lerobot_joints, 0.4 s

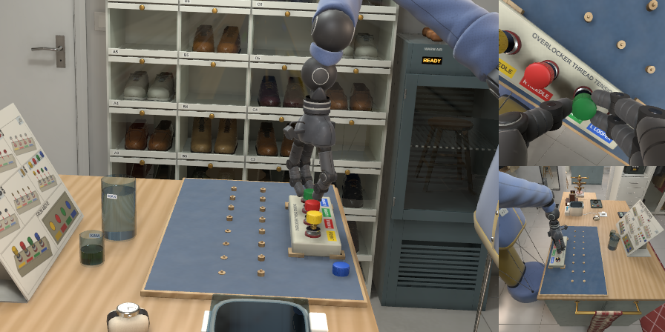R joints 130 38 -126 138 -61 14 -123, 525 -179 97, 0 0 -100, 59 -80 0, 21, tips 0 -22 176, 15 21 178, -15 22 178. Torso joints 637. Camera 563 1376 610, 6 -96 -29, -100 -8 4
{"j1.pos": 130.2, "j2.pos": 37.6, "j3.pos": -126.1, "j4.pos": 138.0, "j5.pos": -61.5, "j6.pos": 14.2, "j7.pos": -122.5, "grip.pos": 14, "thumb_x.pos": 0.0, "thumb_y.pos": -22.4, "thumb_z.pos": 176.3, "index_x.pos": 15.2, "index_y.pos": 21.2, "index_z.pos": 177.5, "middle_x.pos": -15.2, "middle_y.pos": 21.8, "middle_z.pos": 177.9, "t1.pos": 637.4}

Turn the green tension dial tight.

{"j1.pos": 129.6, "j2.pos": 37.8, "j3.pos": -125.3, "j4.pos": 137.7, "j5.pos": -62.3, "j6.pos": 14.3, "j7.pos": -77.9, "grip.pos": 4, "thumb_x.pos": 0.0, "thumb_y.pos": -2.5, "thumb_z.pos": 167.8, "index_x.pos": 15.2, "index_y.pos": 6.9, "index_z.pos": 172.6, "middle_x.pos": -15.2, "middle_y.pos": 7.1, "middle_z.pos": 172.6, "t1.pos": 637.7}
